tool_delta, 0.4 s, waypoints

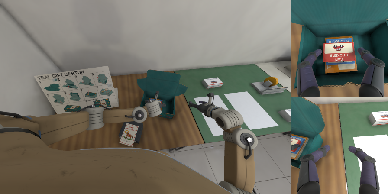R 317 523 322, -4 67 74, 100 3 2, 49, tips 0 -34 146, 0 32 146. L 69 596 363, 14 78 61, 97 0 -23, 99, tips 0 58 146, 0 -57 146. Base. Head 14 55. Camera 656, 0 82 57, 100 0 0

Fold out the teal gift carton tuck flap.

R500500500500500500500t500500500i500500500 L540480443485512524486t500492500i500511501 B500500500
